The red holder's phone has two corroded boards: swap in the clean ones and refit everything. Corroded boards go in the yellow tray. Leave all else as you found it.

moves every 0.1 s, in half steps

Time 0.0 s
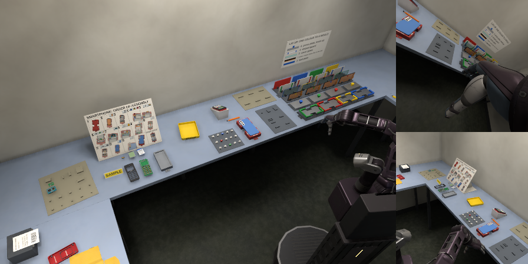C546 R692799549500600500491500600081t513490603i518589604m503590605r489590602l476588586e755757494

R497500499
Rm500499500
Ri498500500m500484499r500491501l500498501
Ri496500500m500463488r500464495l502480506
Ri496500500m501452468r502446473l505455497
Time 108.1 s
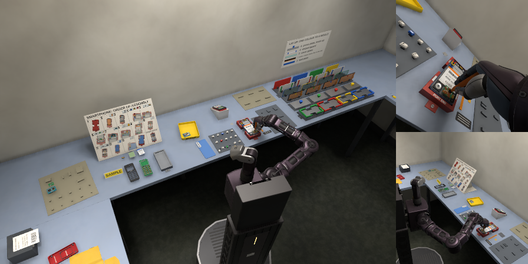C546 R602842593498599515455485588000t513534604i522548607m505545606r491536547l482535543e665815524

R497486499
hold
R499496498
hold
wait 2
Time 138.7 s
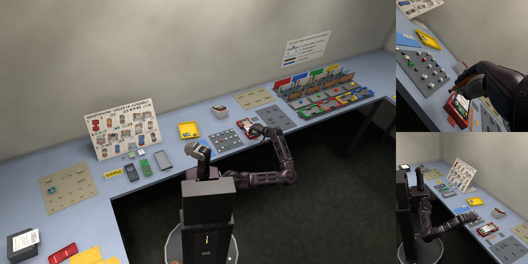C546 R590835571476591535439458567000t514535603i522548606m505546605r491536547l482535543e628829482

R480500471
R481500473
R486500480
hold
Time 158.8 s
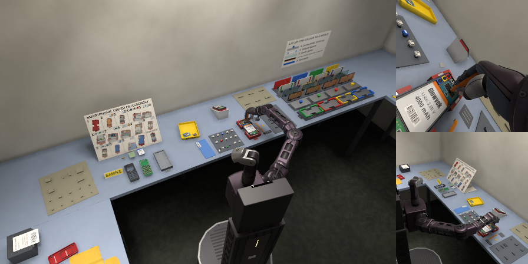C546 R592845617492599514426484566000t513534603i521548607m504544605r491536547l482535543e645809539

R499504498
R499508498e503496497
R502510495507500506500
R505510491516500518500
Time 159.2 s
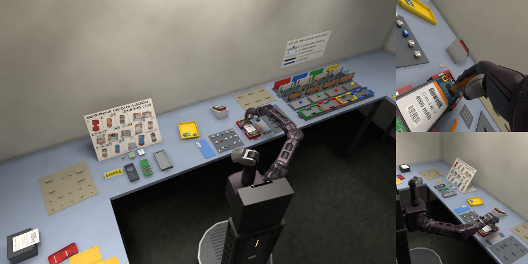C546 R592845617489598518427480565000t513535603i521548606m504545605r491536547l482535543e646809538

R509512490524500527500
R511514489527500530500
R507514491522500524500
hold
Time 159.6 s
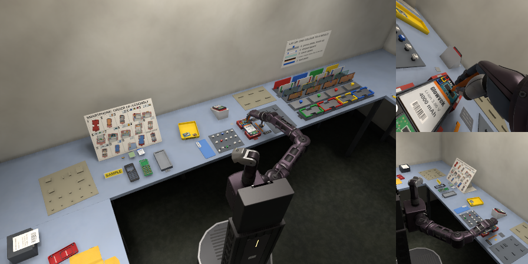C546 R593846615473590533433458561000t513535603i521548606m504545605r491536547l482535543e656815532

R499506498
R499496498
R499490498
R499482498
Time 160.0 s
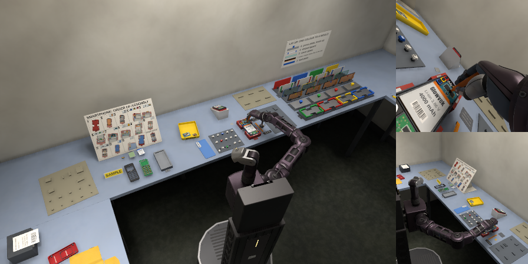C546 R594845615472590532433458561000t513535603i521548606m504545605r491536547l482535543e657816531

R495478498500504500500t500508497i498493498m501497499
R487476499497510499500
R475480501494516496500
R462486502490524495500e471450514
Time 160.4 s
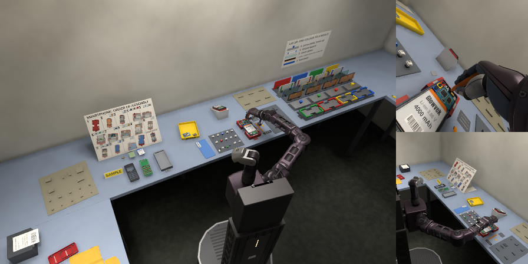C546 R591841615476592532437461567000t513535603i522548607m505545606r491536547l482535543e655812532

R458494504489530494500
R458498504489534494500
R457500506487536494500
R451504506487536494500
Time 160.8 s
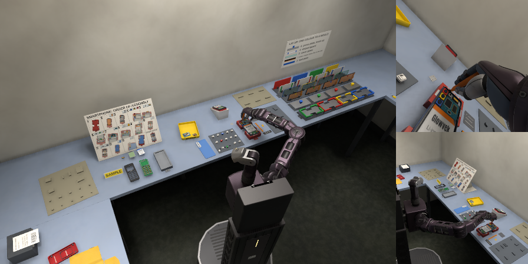C546 R583841617487595528453469583000t513534603i522548607m505545606r491536547l482535543e647802536

R447506508486538493500
R445508509486538493500e424472530
R449506507487538494500e422474526
R457506506487536494500e423478522
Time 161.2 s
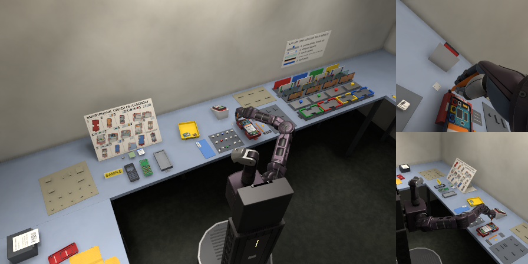C546 R573843618498598521474479594000t513534603i522548607m505545606r491536547l482535543e632797541

R462508507489532494500
R462512507491526495500
R465516503495518498500
R472518500497508499500
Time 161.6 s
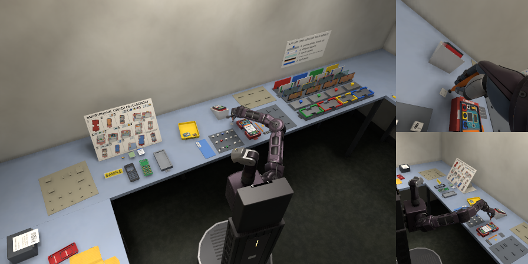C546 R566846619503599515489485598000t513534603i522548607m505545606r491536547l482535543e619795545

R485516500
hold
hold
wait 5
R499502498t501508498m500496498
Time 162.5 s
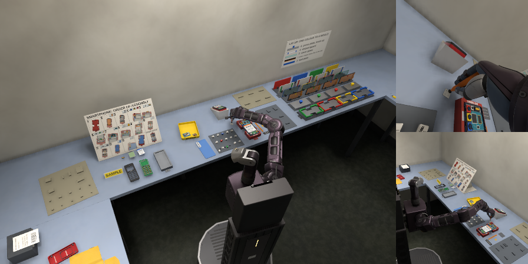C546 R565848620503599515489486598000t513534603i522548607m505545606r491536547l482535543e617796546

R499506498
R499512498
R501514497
R501512497e507516506
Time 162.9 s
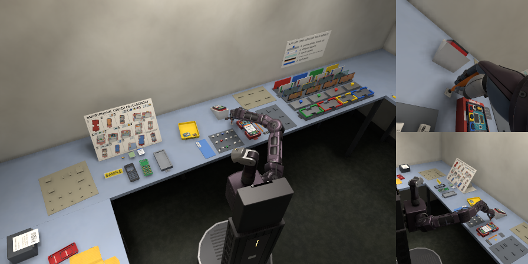C546 R565850620504599515489486598000t514534604i522549607m505545606r491536547l482535543e617797546

R499510498e507518506
R499508498
R499506496
R499504496
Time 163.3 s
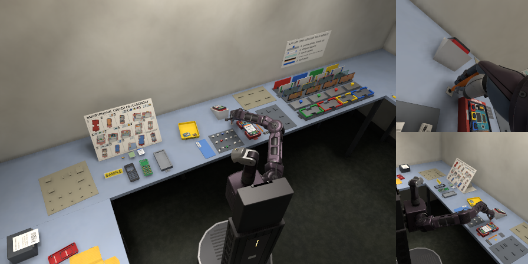C546 R566852619503599515489485598000t514535604i522549607m505545606r491536547l482535543e618800547

hold
R497498499t500510495i497491497m499495497
R497490499t500511495m499494497
R497484499t500512495i497490497
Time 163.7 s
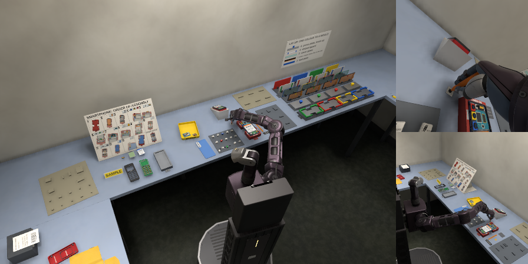C546 R565851620504599515489486598000t514535603i522548607m505545605r491536547l482535543e618800547

R501478497t500508497i498492498m500497499
R509470494502496499500
R521464494502492499500
R539462491500484500500
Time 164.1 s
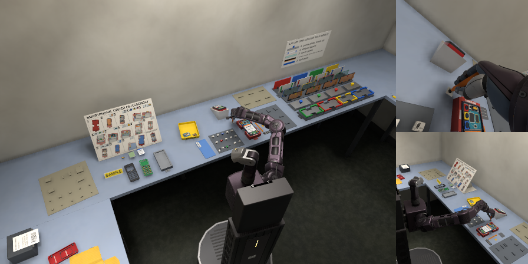C546 R567846619503599516487485598000t514534604i522548607m504545606r491536547l482535543e621798545

R554464489500476500500
R568468486500470500500
R574474486500470500500
R568486488500476500500
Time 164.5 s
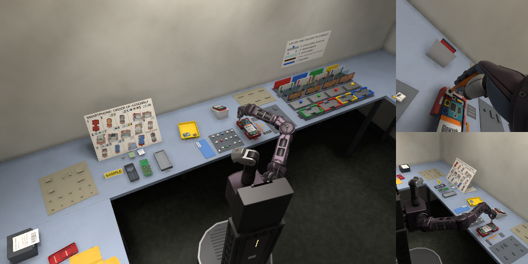C546 R580840617500599516469485594000t514534604i522548607m504545606r491536547l482535543e635798541

R554500489499484498500e548512479
R531512492499490498500e529508486
R515516494e515506494
R505512496
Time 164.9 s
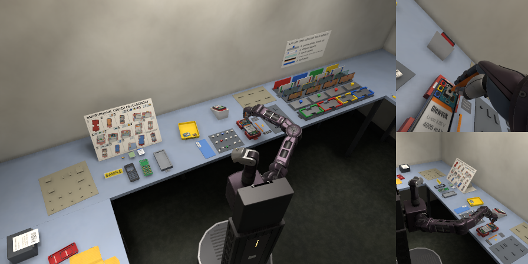C546 R588841616500599516461485591000t514534604i522548607m504545606r491536547l482535543e642800538

hold
hold
hold
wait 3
R497500499500512500500
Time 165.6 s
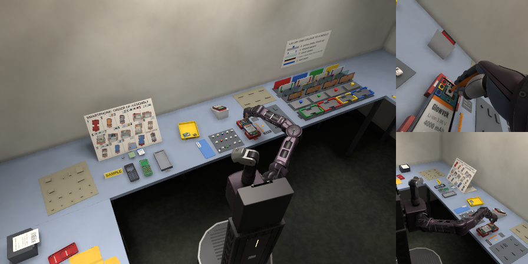C546 R588842616500599516462485591000t514534604i522548607m504545606r491536547l482535543e643801538

R496502500501522502500
R496504500500518500500
R497510499
R499524498
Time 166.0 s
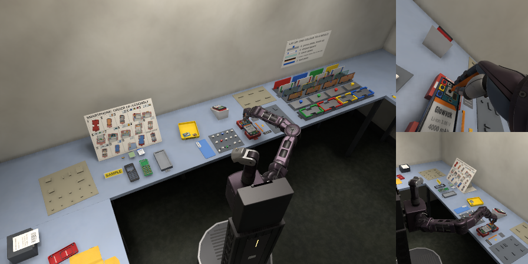C546 R588844616501599515471486595000t514534604i522548607m504545606r491536547l482535543e641800538

R499534498
R499528498
Rt501510496i497493497
R499518503t501509497i496490496m500494497
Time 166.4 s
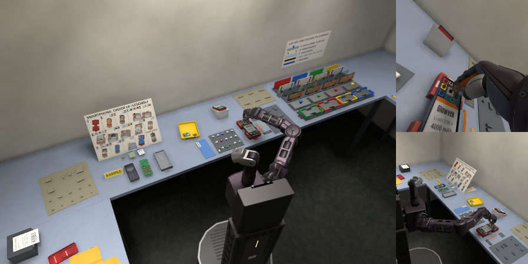C546 R588845616501599517471484594000t513535603i522547607m504545606r491536547l482535543e641801539

R499512503t501510496
R499504503
R500498500
R500496500
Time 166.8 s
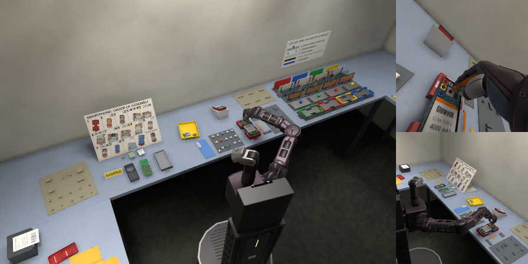C546 R588845616501599516471485595000t513534603i521548607m504545605r491536547l482535543e641801539

R499492498
Rt500507498i498492497m501497498
Rt500508497m501496498
Rt500509497i498491497
Rt501511496m500494497
Ri497490497
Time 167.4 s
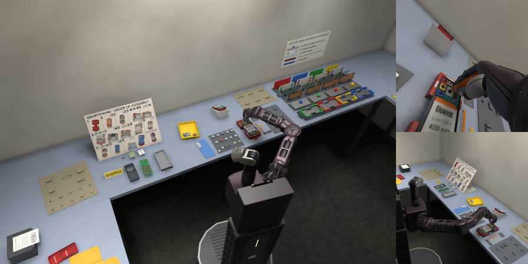C546 R588844616501599515471486595000t514534604i522548607m506545606r491536547l482535543e641801539

R497498497i497490496
R497504497
R500508494508500503500t500512495e510502494
R502508488522500506500
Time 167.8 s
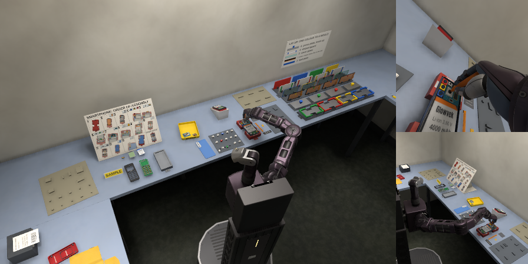C546 R588845616500598519471482594000t514534604i522547606m506544605r491536547l482535543e642801538

R504510483534500510500
R504512483539500511500
R501510487530500510500
R499510492515500505500
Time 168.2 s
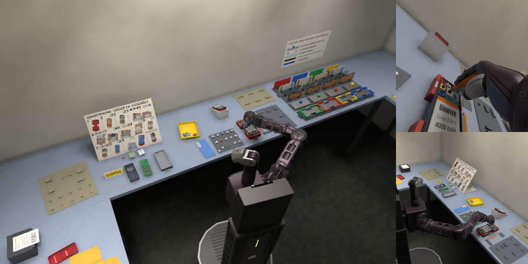C546 R588845614494591540474460588000t514534603i522547606m506544605r491536547l482535543e650806534

R499504496505498502500
R499496496
R499490496
R499484496
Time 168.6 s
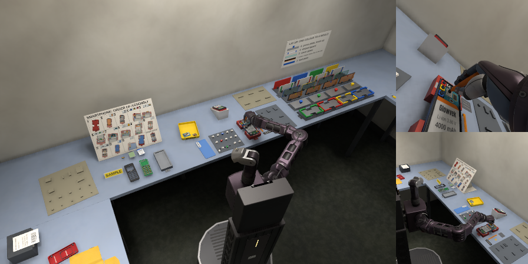C546 R588844614493591541473459587000t514534603i522547606m506545605r491536547l482535543e651806534

R510482498
R527484498497500499500
R550490502490496495500
R569498505480490493500
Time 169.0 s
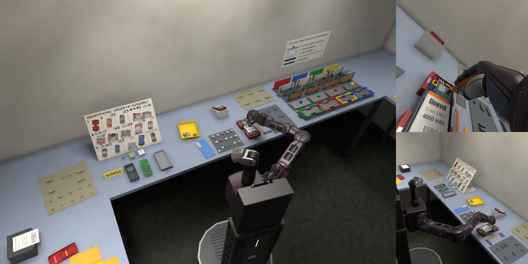C546 R595842614494593537471463588000t514534603i522547606m506545605r491536547l482535543e654805531

R583504508476484492500
R595508508475484491500
R594512508477484490500
R582514506477486492500
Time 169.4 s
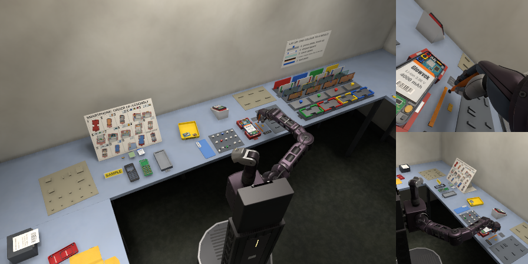C546 R614844615497598520460480589000t514534603i522547606m506545605r491536547l482535543e658806528

R557518503485490495500
R535520501492496497500
R519516499
R507508497
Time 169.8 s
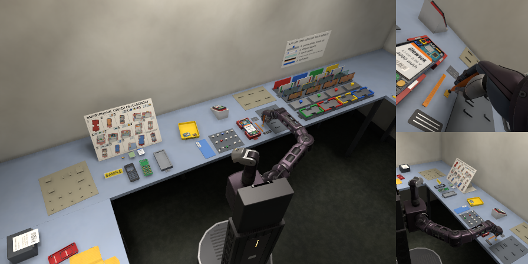C546 R621848616498599515457486589000t514534603i522547606m506545605r491536547l482535543e658809528

R501502497
hold
hold
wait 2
Rt501512496i496491497
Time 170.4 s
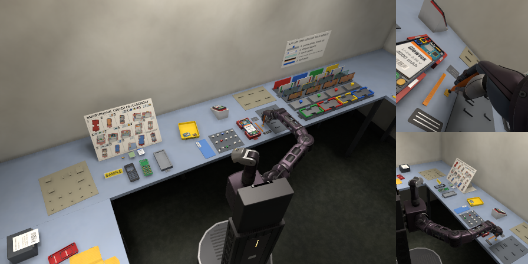C546 R621848616498599515457486589000t514534603i522547606m506545605r491536547l482535543e659809528

hold
hold
R497502499502498499500
R498506501
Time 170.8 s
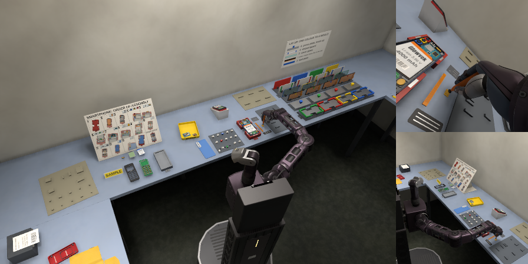C546 R621848616498599515456485589000t515534604i521549607m506544605r491536547l482535543e659809528

R498510501502498499500
R498512501
R497512499502500499500
R497510499
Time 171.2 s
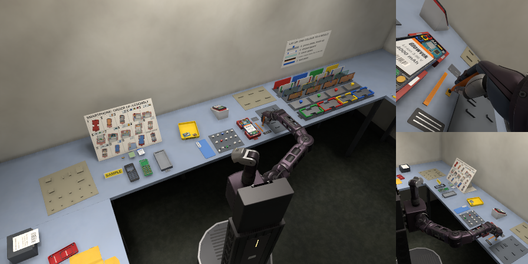C546 R621851616498599516456485588000t515534604i521549607m506544605r491536547l482535543e659810528

R499508498
R499506498
hold
hold
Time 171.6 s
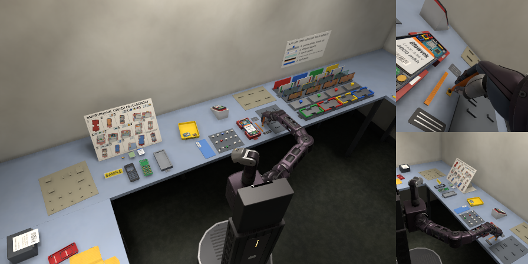C546 R621851616498599517456484588000t515534604i521549607m506544605r491536547l482535543e659810528

R499498498
R499492498
R497486499t499511495m499496497
R493480498
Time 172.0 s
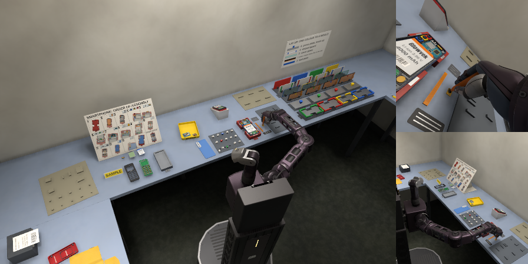C546 R621850616498599516456485588000t515535604i521549607m505544605r491536547l482535543e659810528

R474478500
R451476502t498507497i498491497m500498499
R424472504
R408466506500502500500i498492497e455464528
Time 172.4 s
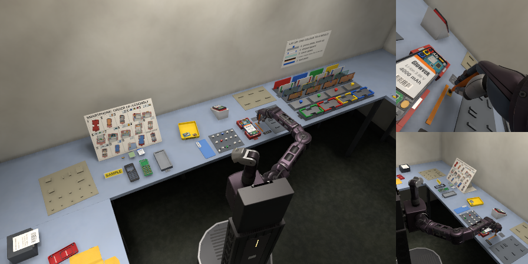C546 R610845617498599516456485588000t513534603i522548607m505545605r491536547l482535543e655807531

R403468506
R410474506
R432490503
R458502502
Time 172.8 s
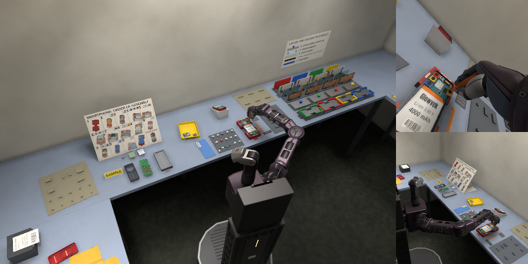C546 R594842618499599516457485589000t513534603i522548606m505545605r491536547l482535543e646802536

R482506498
hold
hold
R499498498
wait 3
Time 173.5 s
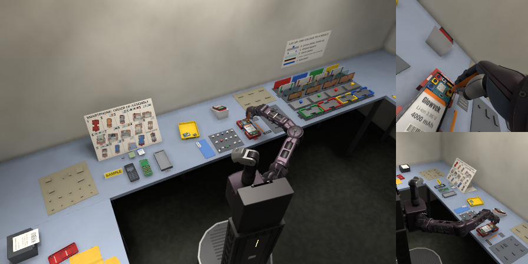C546 R593842618498599516457485589000t513534603i522548606m505545605r491536547l482535543e645802537

R496500500502514499500
R492502501501526497500
R491504499
R495508498500508500500
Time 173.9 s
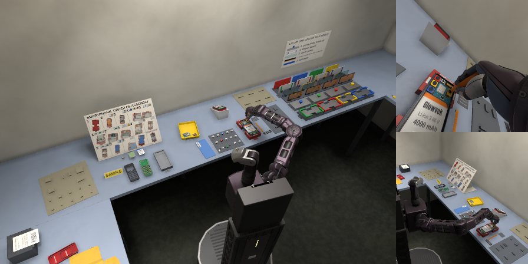C546 R592843619501599517467485593000t513534603i522548606m505545605r491536547l482535543e643800538

R501524497500502500500e500502500
R501534497
R499528498t500509497
Rt501510497m500496499
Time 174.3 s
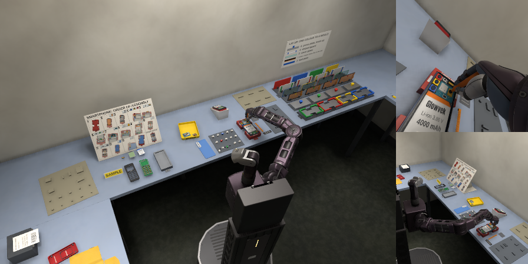C546 R592845618501598518468483593000t513534603i522548606m505545605r491536547l482535543e643800538

R498518501t501509497i497490497m500494497
R498512501t501510496i497490496m500493496
R499504503m500493496
R500498500m500494497
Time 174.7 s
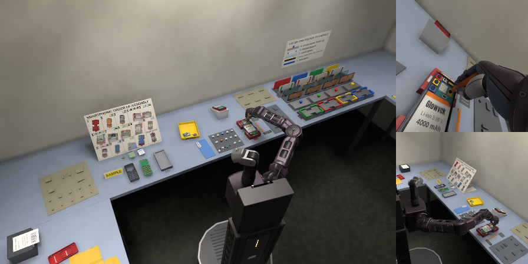C546 R592845618501598517468484593000t513534604i522547606m504545605r491536547l482535543e642800537

R499496498
R499492498
Rt500507498i497492498m500496499
Rm500496498
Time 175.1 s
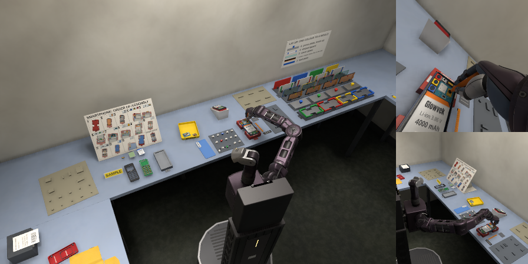C546 R592844619501599516468485593000t513534604i522547606m504544605r491536547l482535543e642800537

Rt500509497i497491497
Rt500510496m500495497
Rt501512495i497490496
hold
R499492496
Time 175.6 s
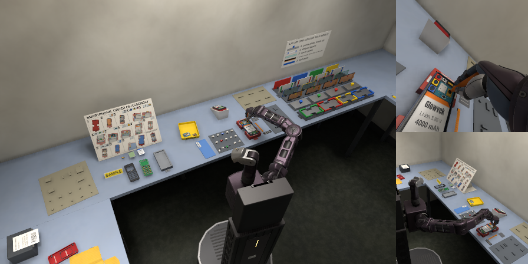C546 R592844619501599516468485593000t513534604i521547606m504544605r491536547l482535543e642800537

hold
hold
R497500497
R499508496503500501500
R501510491515500505500
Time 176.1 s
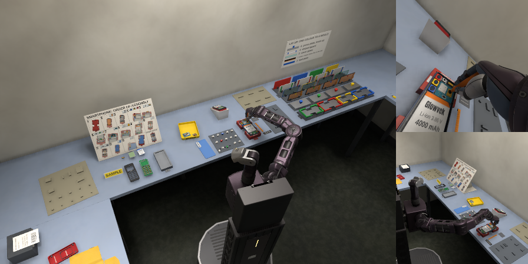C546 R592845619501599517468484593000t513534604i521547606m504544605r491536547l482535543e643800537

R503510486527500509500t500509497i497491497m501496498e545532482
R506510483537500511500t500510496
R504510483535500512500t500511495m500495497
R502510488523500508500i497490496
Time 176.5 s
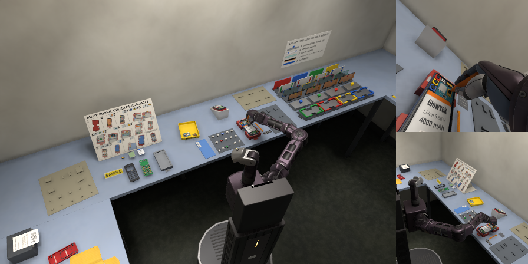C546 R593845617494592538470462588000t513534604i521548607m505545605r491536547l482535543e652806533

R500506494510500505500t500511496
R499500496503500501500
R499494496
R499486496
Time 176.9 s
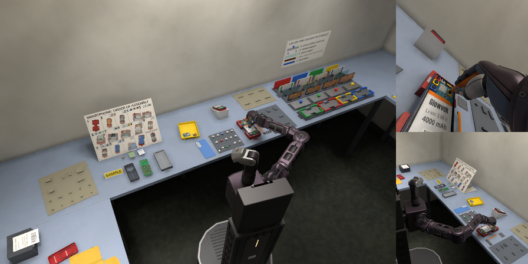C546 R593845616493591542470458586000t513534604i521547606m504545605r491536547l482535543e653808532

R501482497t500507498i498492498m501497499
R513484495497500499500i498492497
R527490492495498498500
R537498490487494494500t499508497
